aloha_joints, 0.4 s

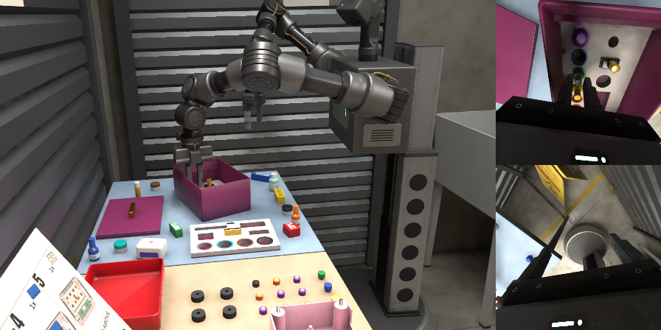R joints 135 25 -127 128 -54 22 -149, 421 -200 147, 0 0 -100, -41 -91 0, 110. L joints 111 15 -129 76 -63 28 -103, 623 215 66, -1 0 -100, -96 -29 0, 19. Torso joints 623. Base. Camera 500 1444 553, -3 -94 -33, -100 4 -2
[1.937, 0.268, -2.243, 1.321, -1.102, 0.480, -1.803, 0.17, 2.352, 0.439, -2.225, 2.242, -0.937, 0.388, -2.594, 1.00, 0.623, 0.000, 0.000, 0.000]

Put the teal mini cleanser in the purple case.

[2.070, 0.330, -2.150, 1.542, -1.185, 0.483, -1.673, 0.28, 2.352, 0.437, -2.225, 2.242, -0.937, 0.388, -2.593, 1.00, 0.623, 0.000, 0.000, 0.000]
